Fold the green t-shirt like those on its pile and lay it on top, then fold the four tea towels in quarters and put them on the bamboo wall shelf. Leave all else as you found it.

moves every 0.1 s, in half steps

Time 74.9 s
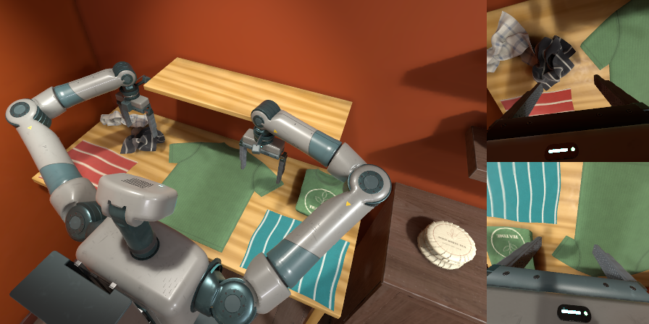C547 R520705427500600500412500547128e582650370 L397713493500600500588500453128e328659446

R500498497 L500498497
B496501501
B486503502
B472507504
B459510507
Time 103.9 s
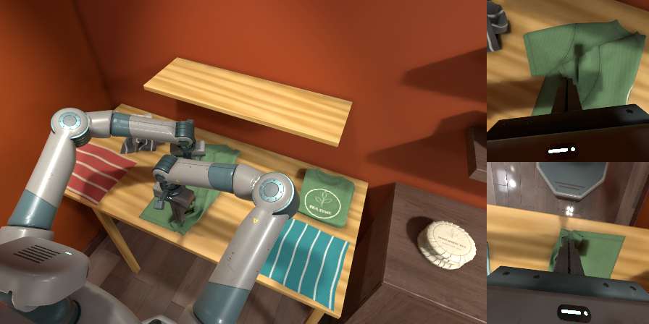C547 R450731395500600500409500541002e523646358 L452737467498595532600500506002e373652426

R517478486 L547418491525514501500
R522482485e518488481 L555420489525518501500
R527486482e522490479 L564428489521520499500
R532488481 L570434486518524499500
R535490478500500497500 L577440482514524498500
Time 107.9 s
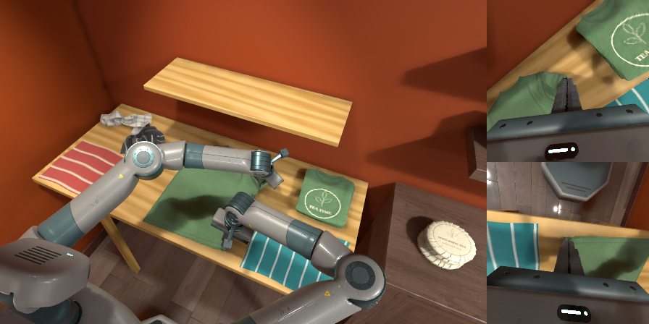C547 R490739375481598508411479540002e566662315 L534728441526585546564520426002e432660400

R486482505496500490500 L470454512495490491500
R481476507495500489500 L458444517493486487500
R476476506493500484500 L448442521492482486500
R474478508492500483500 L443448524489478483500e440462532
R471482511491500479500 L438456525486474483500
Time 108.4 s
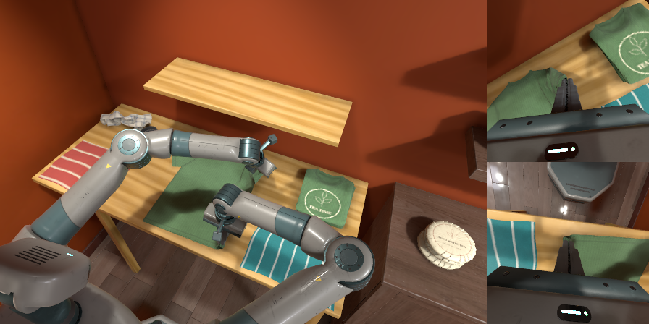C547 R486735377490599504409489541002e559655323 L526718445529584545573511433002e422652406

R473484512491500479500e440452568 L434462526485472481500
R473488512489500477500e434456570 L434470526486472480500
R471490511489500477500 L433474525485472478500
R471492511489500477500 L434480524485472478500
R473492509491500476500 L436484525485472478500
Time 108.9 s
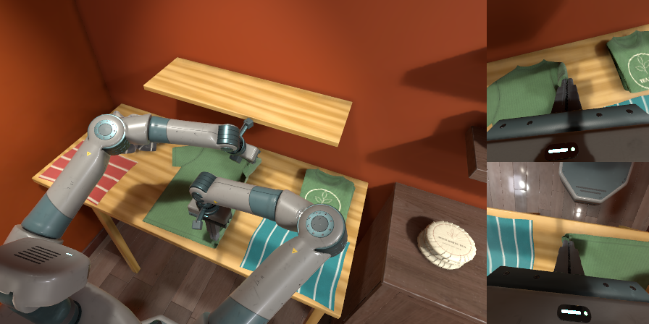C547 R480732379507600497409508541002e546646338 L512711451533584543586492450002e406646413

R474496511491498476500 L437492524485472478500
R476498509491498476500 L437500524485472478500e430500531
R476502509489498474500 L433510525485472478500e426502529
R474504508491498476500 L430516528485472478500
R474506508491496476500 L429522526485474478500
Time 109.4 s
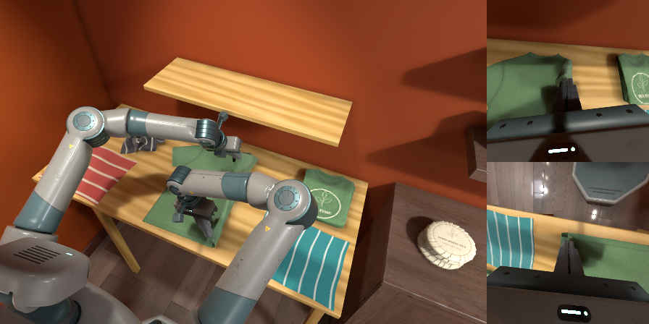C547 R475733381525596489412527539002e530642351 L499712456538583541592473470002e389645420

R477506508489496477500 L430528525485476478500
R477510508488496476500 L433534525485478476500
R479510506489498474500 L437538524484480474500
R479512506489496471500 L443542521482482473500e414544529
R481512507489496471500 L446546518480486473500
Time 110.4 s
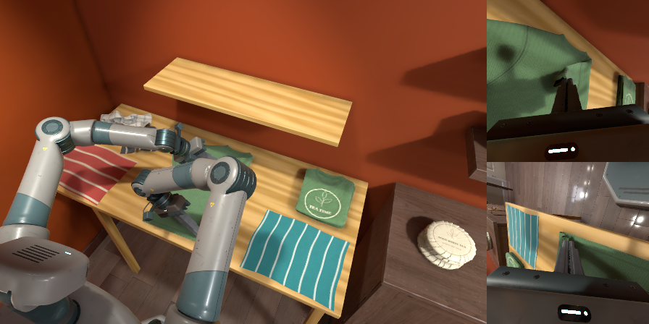C547 R467738385560577476429564528002e495645371 L475732466561573530577436503002e352666431

R494510500495498483500 L486542502488498481500
R499506499 L494524500e483528502
R500502497499500496500 L497512497497500494500
L500502497
hold
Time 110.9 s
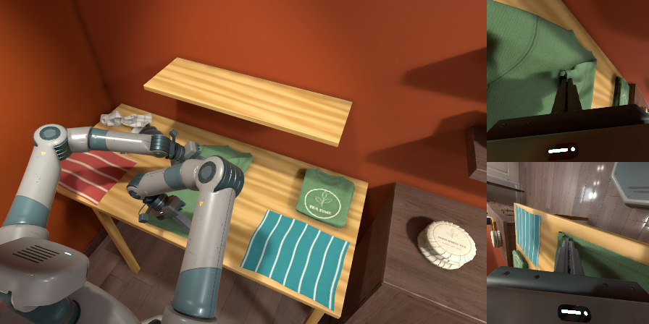C547 R466740385566571475434570525002e489648373 L473738466567569527571429507002e347673431

hold
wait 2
R504500496 L504498496
hold
L504498496
hold
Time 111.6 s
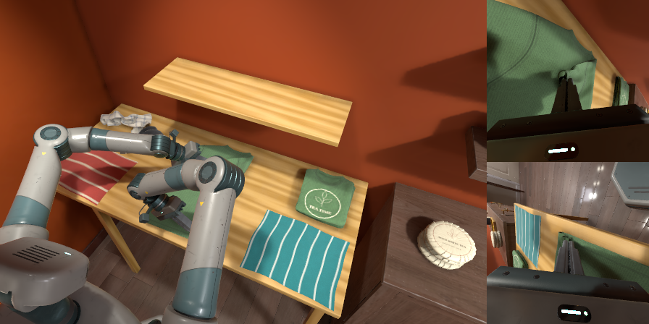C547 R467740385566571475434570525002e489648373 L474738466567569527571430507002e348673431

hold
hold
R499494499499500499526 L497494497501498499526
R494490500 L493490496
R491484503501500501500 L485484495
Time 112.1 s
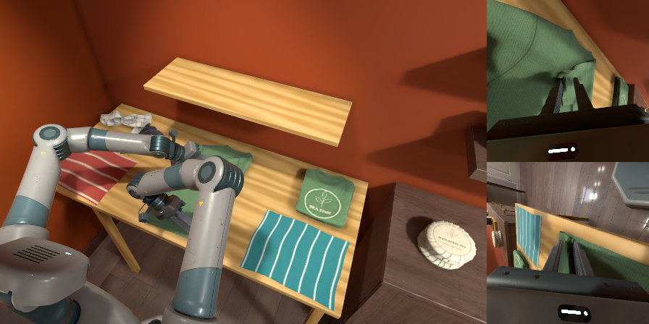C547 R466739385566570474434571525028e488648373 L473738466567569528570429507028e347673431

R487480504504500504500 L479482495501500501500
R487478504504500507500 L476480495501500504500
R487478504504500507500 L476480495500500506500
R487478504503500509500 L475480496
R486480505504500507500 L476482498498500504500
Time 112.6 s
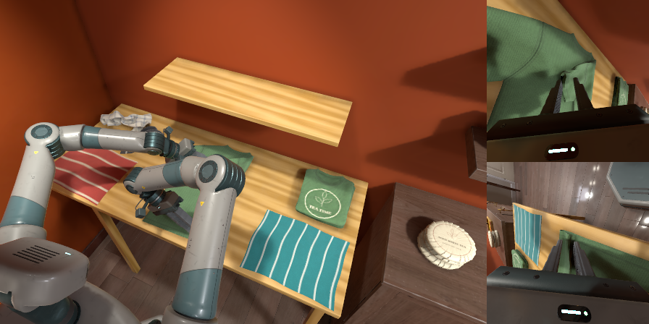C547 R463735386562574476431567527028e489645372 L468734466565571528572431507028e343670430

R487482504504500507500 L479482498
R491486503 L486486497
L492490497
R499496499
hold
hold
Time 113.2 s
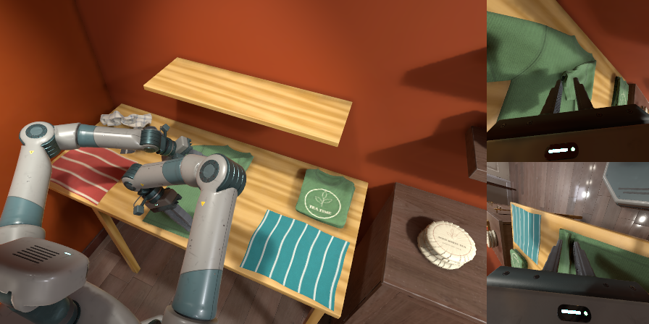C547 R462733387561576477429565528028e490643371 L465732466564571528572432508028e340669429

hold
R501492499504500507500 L485492495500504506500
R501484501507498513500 L468484495498510513500
R505472506514498520500e552472473 L442474491495518521500e476474489
R508466512518496527500e568468464 L426468482494524525500e469472488
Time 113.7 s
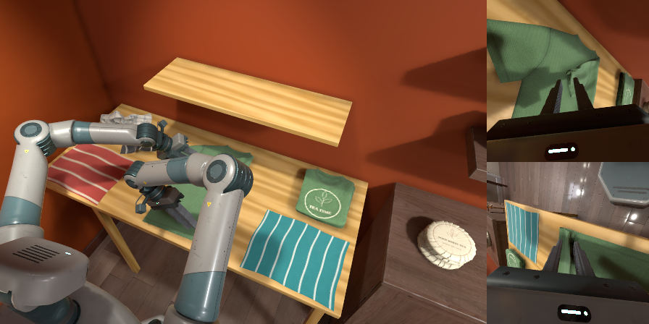C547 R462730388554582482424557530028e494641369 L459729465560577522578438504028e338667429

R512462522520496530500 L416468472492526529500e468472486
R516466529522494532500 L413470464491528531500e471476486
R519468537522492532500 L416476455491528531500
R520472542523490530500 L419480450492528532500
R520478550525488529500 L425486438493528534500
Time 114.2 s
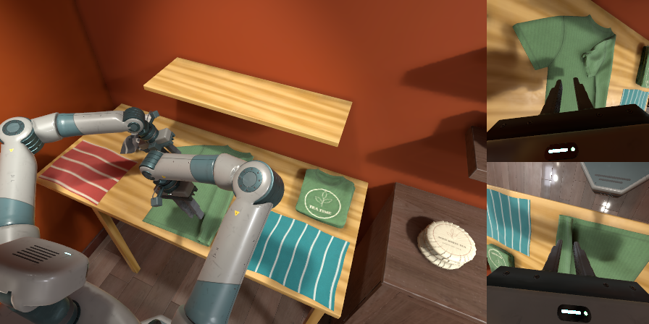C547 R465724395536593496412535533028e512636359 L442725458547588508588454491028e330661425

R520484559528484526500 L430492429495526535500
R515486580529482525500 L430498417496524534500e495470489
R508488599529480522500 L429500410498522532500e490468487
R501490615528478518500 L432502408499520528500e486470485
R495492620526478513500 L435502408499516525500
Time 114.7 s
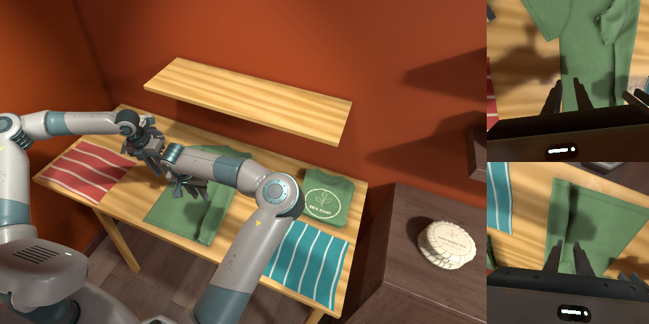C547 R467721413518597519404513525028e525641354 L427724441526597500594475476028e327655422

R491492624524478511500e499534520 L440506411501514524500
R487494623522480509500e491534525 L444504415499512523500
R481494623522480509500e482536531 L450504421501512521500
R475496620521480508500e478540535 L454506425501512518500
R464496616521478508500e468538539 L462508434501510518500
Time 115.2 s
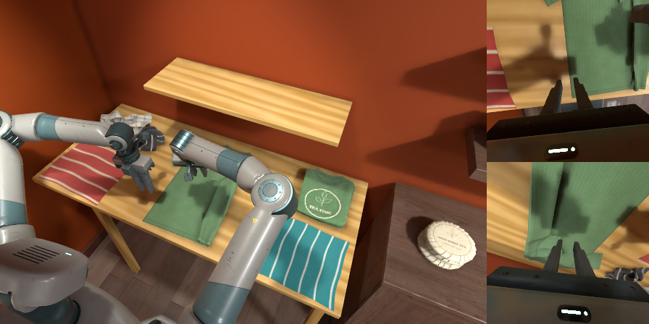C547 R464720440506593535401502511028e523648360 L416725424511599499594489467028e324650419

R454498612517478506500e458544545 L469510441501508516500
R445506607514480506500e443544551 L479512448501506513500
R440514603510482505500 L487514454501506510500
R434522596507484502500 L495518460501504507500
R429530591503486500500 L502522462
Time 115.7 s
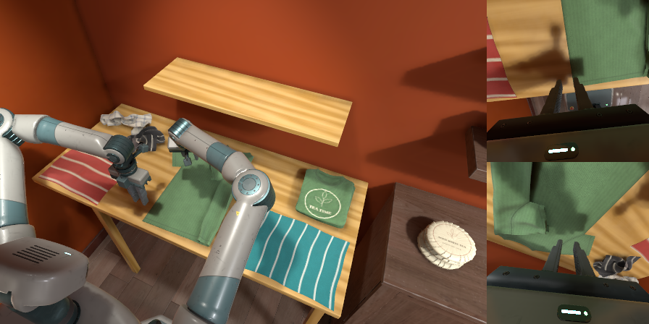C547 R453722463497590543400498496028e511657370 L411729413502600499593498462028e327648419

R425536584501488499500 L507526463500500503500
R421540580500488497500 L512528466
R417544573500490497500 L518528469
R419546566499490499500 L521528472501500501500
R428540552500492500500 L520524478
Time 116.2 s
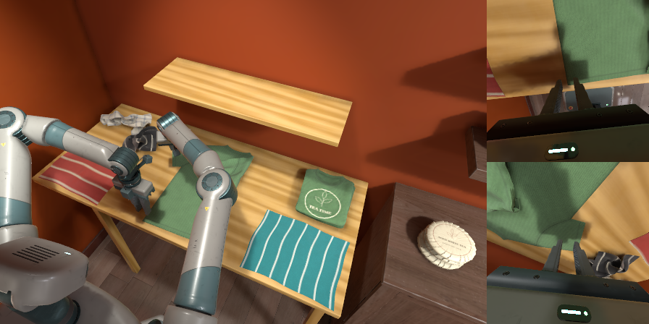C547 R435732482494591541401499487028e486669380 L414735406500600500593500462028e333648422

R441532537501492499500 L517518484
R463518519 L512510489
R480508505503498500500
R494500500
hold
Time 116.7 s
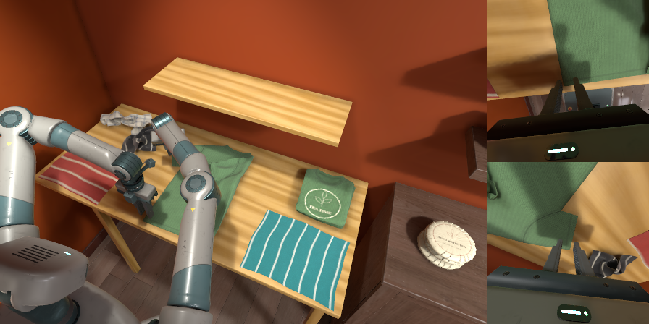C547 R429736486493591541401500485028e474674382 L416737405500600500593500462028e336649423

R500498497
hold
hold
hold
R500496494
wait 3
R500500497 L500502497
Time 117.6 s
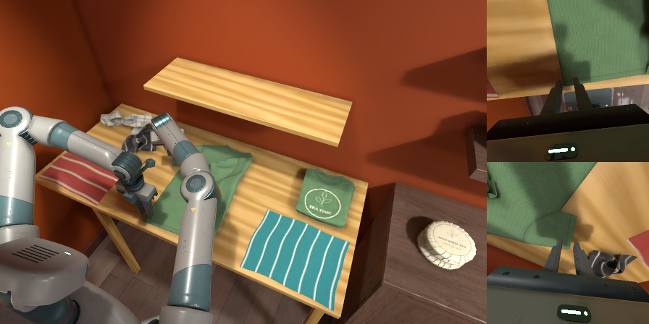C547 R428736486493591541401500485028e474674382 L416737405500600500593500462028e336649423

R500516497 L497516500
R500534497 L494530500
R502540496 L494534500
R503534497 L499530499
R503520497 L500520497
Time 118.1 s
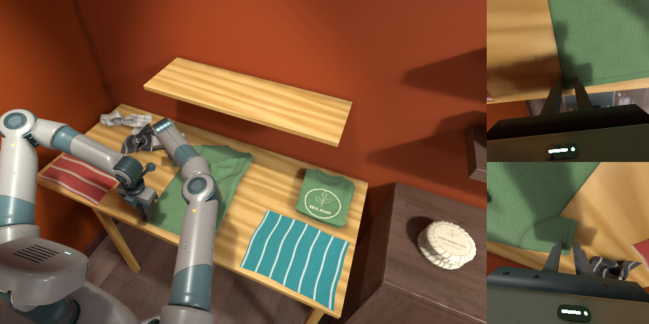C547 R428742486493591541401500485028e474677383 L415743405500600500593500462028e336652424

R502512496 L500510497
R502506496 L500506497
R500506497
R500506497 L501504499
hold
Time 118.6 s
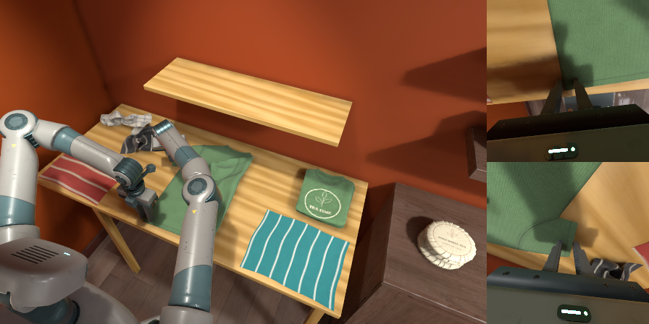C547 R428743486493591542401500485028e474678383 L415744405500600500593500462028e336653424

hold
R502506496499500501472 L500504497500500500472
R502504496
L499502499
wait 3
R497502497
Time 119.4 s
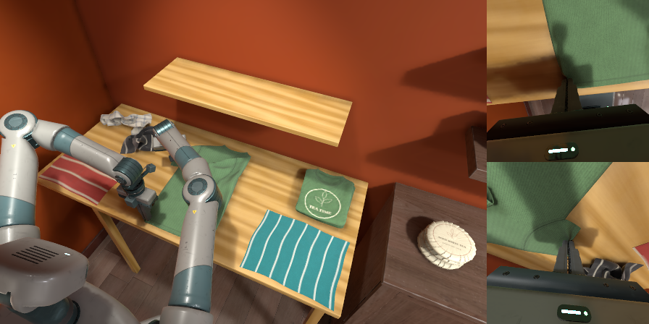C547 R429743486493591542401500485003e474678383 L415744405501600500593499462003e336654424

hold
hold
R499504496500500500500
hold
hold
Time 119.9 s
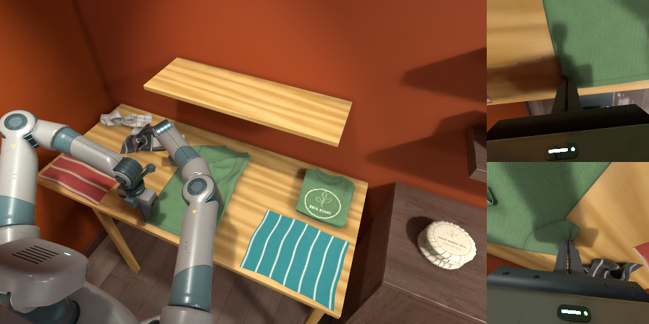C547 R429743486493591542401500485003e474678383 L415744405501600500593499462003e336653424

hold
L500504497
hold
R499500496 L500500497
R502486496500502503500 L500494497500500503500
R503470494503504503500 L503484497501500504500
R512446492504508504500 L509470495503500506500
R519430488506510503500 L513458493503500506500
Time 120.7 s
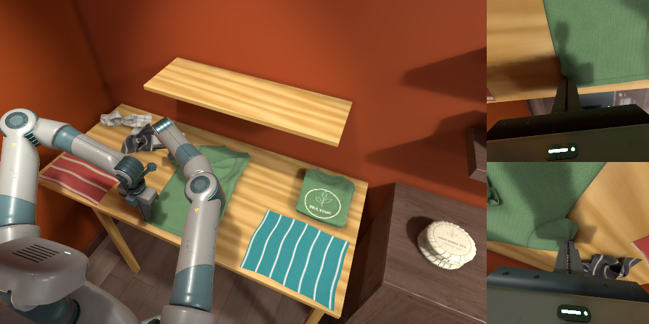C547 R429738485493590543401498488003e477676382 L416742405498600501593502462002e337652424

R527424485506512503500 L517454489503500506500
R533428483505516506500 L519458491501500507500
R539432483507518507500 L523462487503500509500
R547438480508522509500 L527464488504500510500
R554444476508526512500 L532468484505500511500
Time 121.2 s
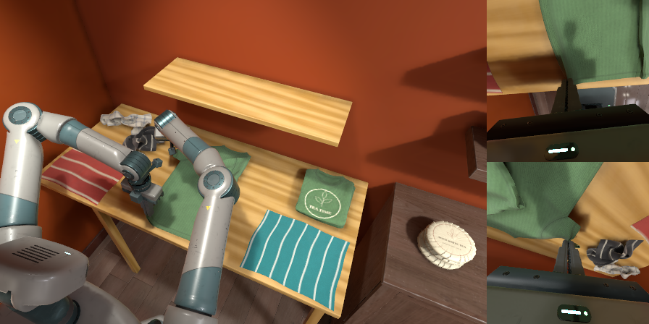C547 R437724482496587549400494501003e487665379 L420733403493600503592508462002e345645423

R560452473507530513500 L534472484507498513500
R564460472507530513500 L536476483507498513500
R567466472508530514500 L539480483505498514500
R569472471507530516500 L539484483505498514500e585474485
R569476471507532516500 L540488481507498516500
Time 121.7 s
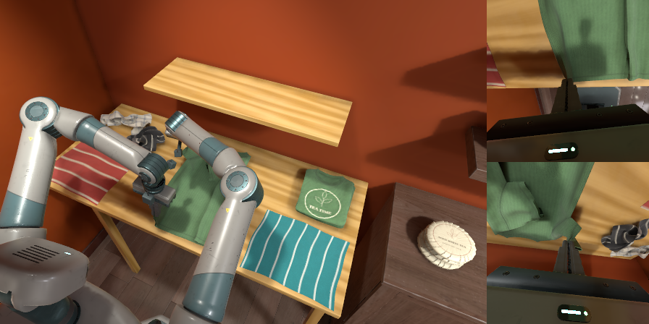C547 R450717477498584554403485520003e503658373 L427729400483598506592518464002e362638421

R569482471507532519500 L539490483508500517500
R569490471507532519500 L539494483508500517500
R569500471506532521500 L539500483508498520500
R569508471505530523500 L539504483508498520500
R567516469505528523500 L539508483508498520500
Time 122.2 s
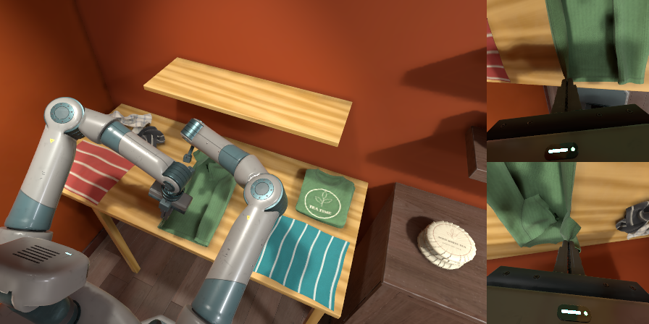C547 R466715471499581559416468543003e518656366 L437728397468594512588534467002e382635416

R566522471505524523500 L537510484509500519500
R564526472505522526500 L536514485508500520500
R562530475505520528500 L534516487509498521500
R559534475505518531500e572542457 L532520487509498524500
R554540476506516533500 L529522487511498526500
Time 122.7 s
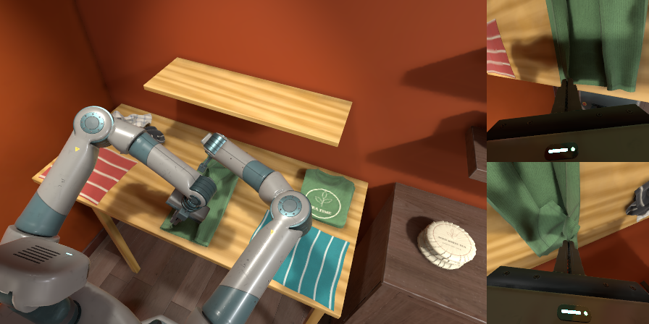C547 R480722466492578562432450554003e535663357 L444732394453587517581550470002e402637411

R549544479505512534500 L527524488511498526500
R542550480505506537500 L523526489512498527500
R536554483505504537500 L519530493512500527500
R530556485505502534500 L513530493511500526500
R520548489505502528500 L509526495508500520500
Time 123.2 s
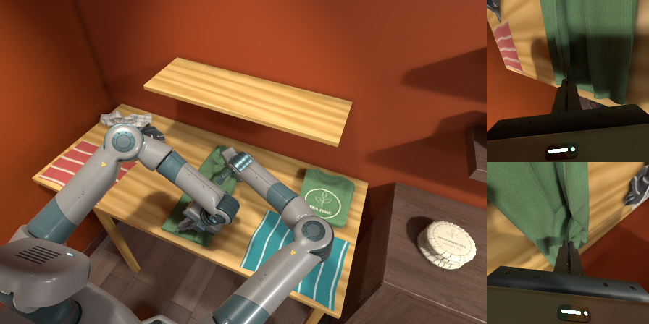C547 R488732463477573565448435555003e549677347 L449738392438575522571566475002e421646403

R510534493505502520500 L504518496505500514500
R503520497 L499510499503500509500
R499508499501500504500
L497500500
hold
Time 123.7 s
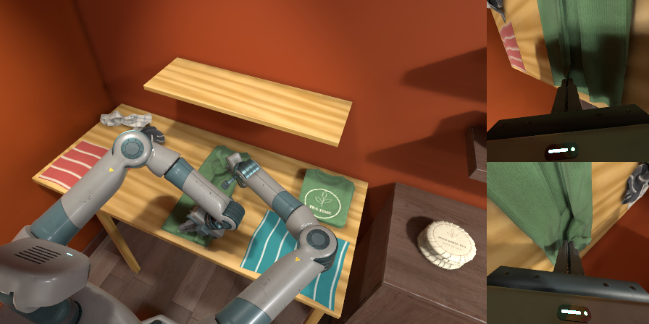C547 R490737462471569566455429554003e552683344 L450740392433570523566571477002e426649401

hold
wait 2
R494498500 L496498501
L493498501
hold
hold
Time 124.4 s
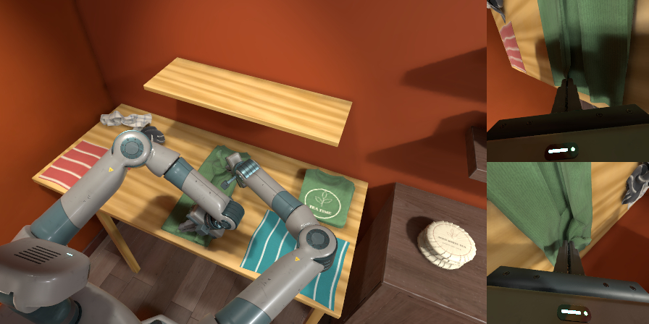C547 R490737462471569566455429554003e552683344 L449740392433570523566571477002e426649401

hold
R502498496501500501500 L503500497
R504498493 L509500495501500501500
R510500488504502502500 L514500492e523508484
R515502483504502502500 L520500489503500503500
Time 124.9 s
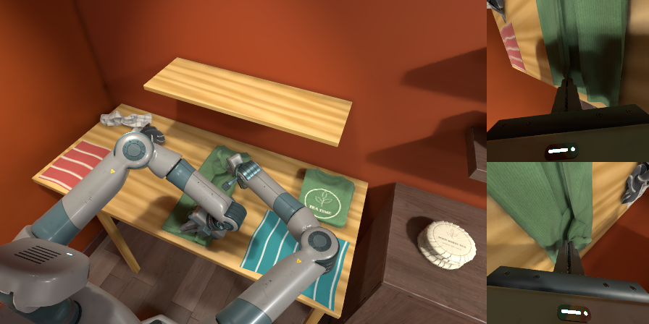C547 R491737461471568567456428553003e553684343 L451741391432569524565572477002e428650400

R516502485504502502500 L519500491
R513500488503500503500 L514500492501500501500
L509500495501500501500
R502498496
hold
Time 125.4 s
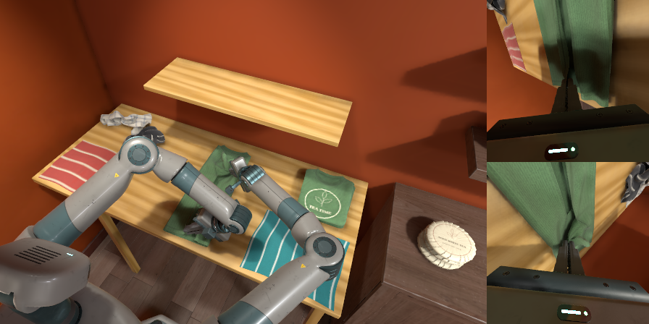C547 R493738459470566568457427552003e556685339 L454741390431568524564573478002e431651397

hold
hold
R500492494500500497532 L500490497500500500532
R505484487 L506482495499500499500
R513474479497500497500 L516474488
R519468471494498497500 L524474485497500494500
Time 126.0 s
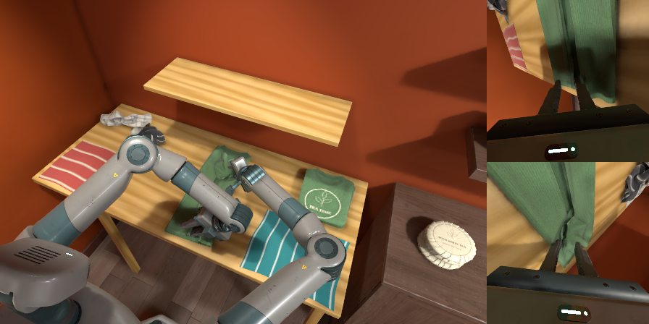C547 R495736457471567568456427552035e557684338 L455738389431569524565573478034e431650396

R524466467492496494500 L527468485497500491500
R524464464490494493500 L522464488496500487500
R519462462488492487500 L513460493493500481500
R517462462486490483500e499454493 L506458500491500476500
R512462461485488478500e493446498 L498456507489502471500
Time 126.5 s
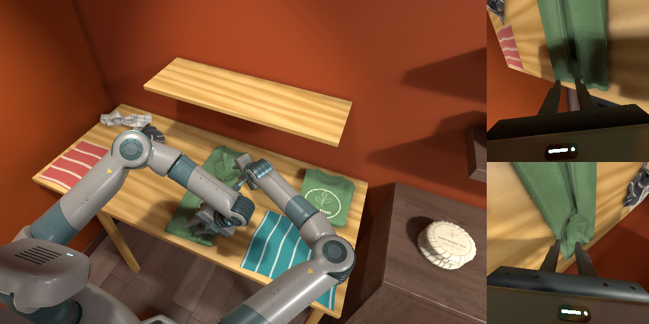C547 R500729451472573563450433555035e559676334 L460732387437575522571566475034e427644397

R508462459484486477500e492450500 L494456511488502470500
R504464460484486477500e487456507 L490454515488502470500
R502466462485488478500e487460507 L488456517489500471500
R501472469488490484500e489466505 L488462514492500477500
R501478475490492487500e490472504 L490472510495500483500
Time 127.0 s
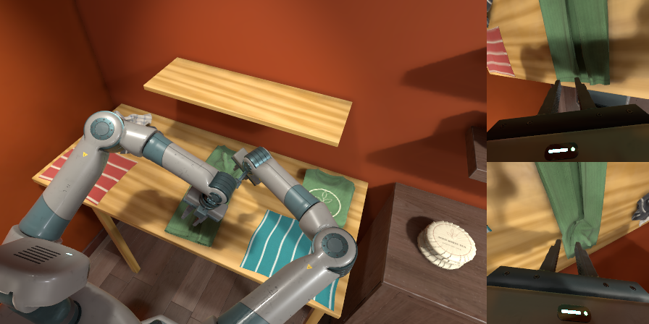C547 R502721442480583551434450556035e557666333 L458722391457589516584546470034e411635404

R499486484e493486504 L493482504
hold
L497496500499500499500
hold
L497498500
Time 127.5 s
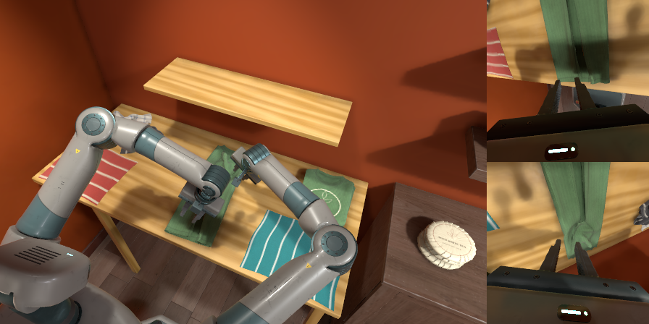C547 R502720440481585549431453556035e556664333 L458720391461591514585542469034e407634406

hold
R499498496499504501500 L494498505501502499500
R497500491496508504500 L490498515502506496500
R496502484493516507500 L481498532503510489500
R494504479487526510500 L473498547503514483500e434492529
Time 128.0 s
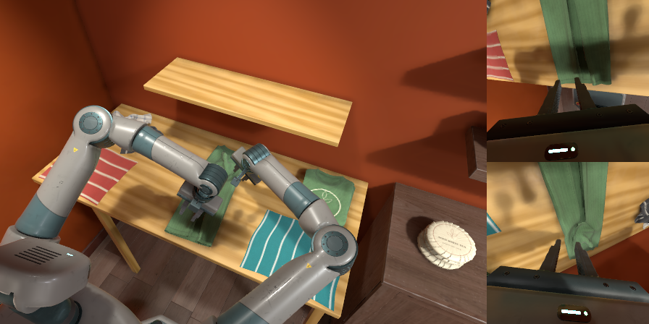C547 R502720439482586548435453560035e556663333 L457720394463592516585540467034e403634407

R494504476484532512500 L467500558505518479500
R494504476483534514500 L466500563503520477500
R496504479481534515500 L469500563505520476500
R498506483481534515500 L471500563505520476500
R498506486481534515500 L474500563506520478500
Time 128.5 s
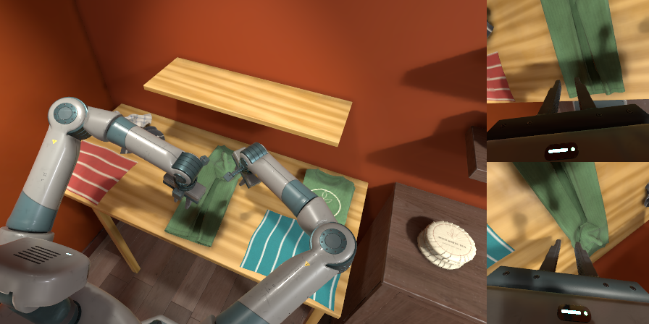C547 R501722435484590541457456579035e555662334 L450720407482596523586527456034e384633415

R496506487481534515500 L476500564506520478500
R496506490483536514500 L480500563506520478500
R497506491483536514500 L483500563506520478500
R497506494484534515500 L488500563506518478500e417526520
R499504496485534517500 L491500561505518479500
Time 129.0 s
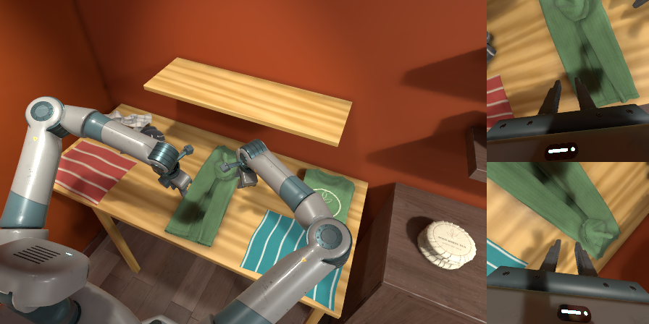C547 R501723433483593533484464592035e554661336 L446721421502596529582515444034e364638420

R499504496485536517500 L497500561505518479500
R499506496487536518500 L500500558506520480500
R499506499488536519500 L504502557506520480500
R499506499491536520500e500504503 L510502554506520480500
R500504503492536518500 L515502554506518480500
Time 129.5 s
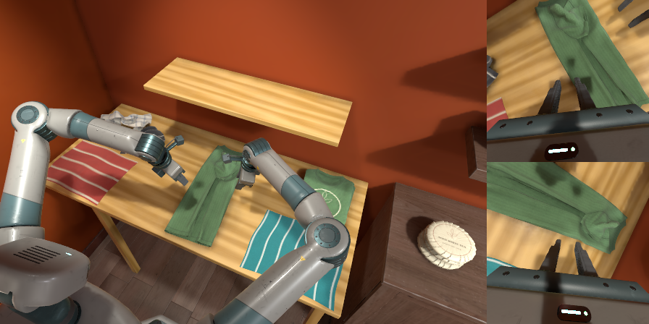C547 R501725433479593529514474595035e553662337 L447721434520593530574506433034e350645423

R501504507494536520500 L518504557508518482500
R501504516495536521500 L520504559508518485500e471536511
R504506521497536520500 L522506561508516485500e477536511
R503504530498536521500 L524506563508516485500e483536511
R505506534499536520500 L525510564508516485500e487540512
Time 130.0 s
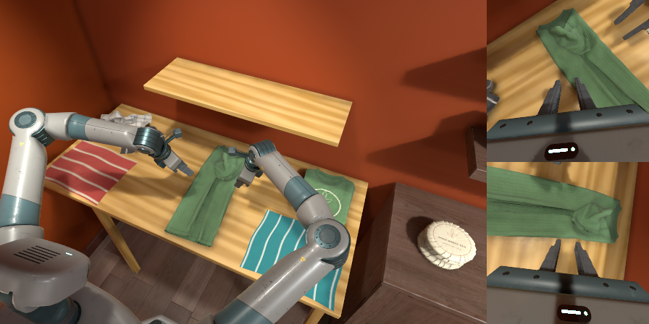C547 R501726437473591532542482589035e554664337 L451723447535588531565501424034e343653426

R505506540501536521500 L526510566507518487500
R503506544502536520500 L528512567507518487500
R506506550502536520500 L529510569507516487500
R506506553504536518500 L531512570507514487500
R508506558505536520500 L533514573509514489500
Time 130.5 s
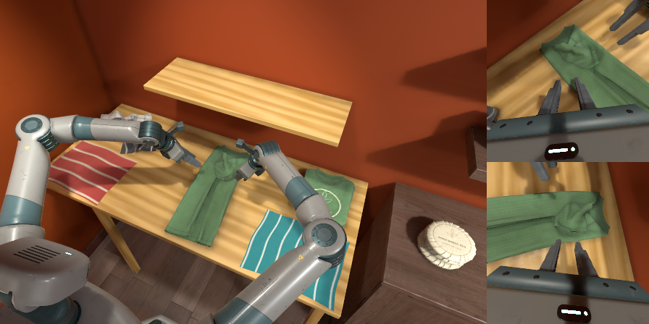C547 R502728445469587539565489575035e553667340 L457725461545584530556499417034e342661428

R508506561507538519500 L535514575509516489500e524540513
R511508567507538519500 L539516579507516490500e532542514
R512512571507538519500 L543516583507516490500e541546514
R513514578507534516500 L547520588506516492500e555550514
R517516588508530512500 L551522592504514493500e570552513
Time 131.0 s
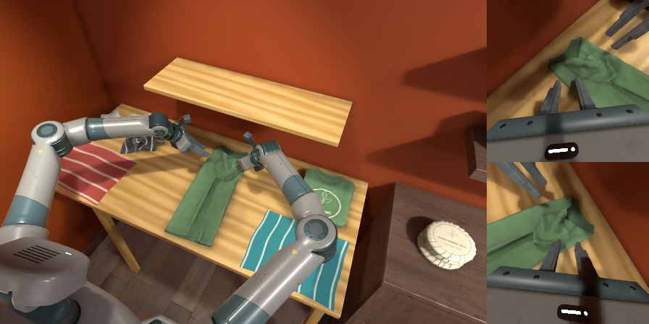C547 R505731462470580551585498552035e549671345 L466730480555579527544500410034e349670431

R520518597507526507500 L553524593503512494500
R521520604507522504500 L554524592502510496500
R521518598504518502500 L550524579503510497500
R517518583504514502500 L541520561503508497500
R513510554504512499500 L529512536
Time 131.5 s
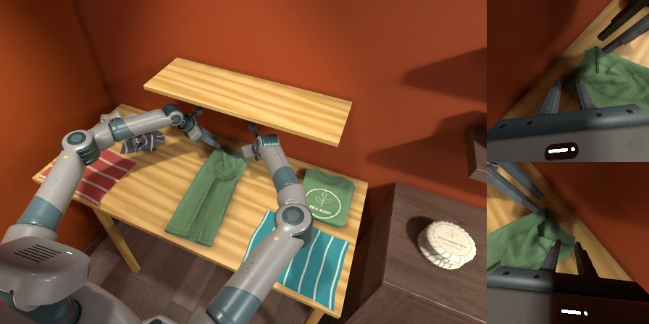C547 R509735483475578558592501538035e537678359 L477735499559577523536500407034e367682433

R506504527 L514504515501502499500
L506498503
R500496500
hold
hold
hold
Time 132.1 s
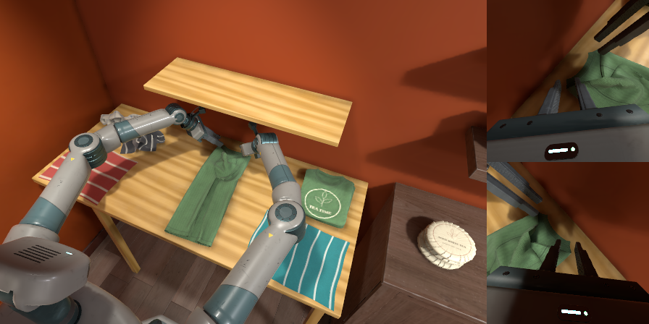C547 R510736487478577560594500535035e534679361 L479736501560577523535500406034e371683433

hold
R502496496 L500496497
L500494497
hold
hold
L499498496
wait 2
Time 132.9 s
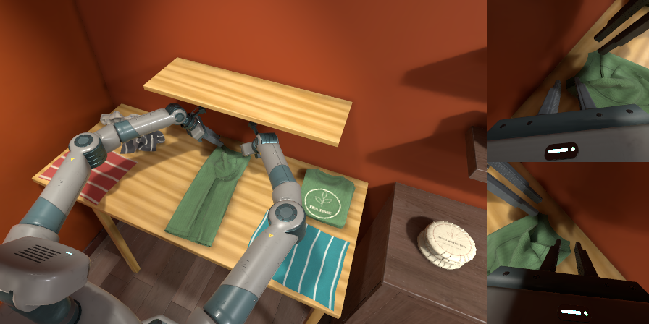C547 R510736487478577560594500535035e534679361 L479736501560577523535500406034e371683433

R497506494 L500506494
R495520491 L502520490
R493530490 L502530490
R495530491 L502530493
R497524494 L499518496
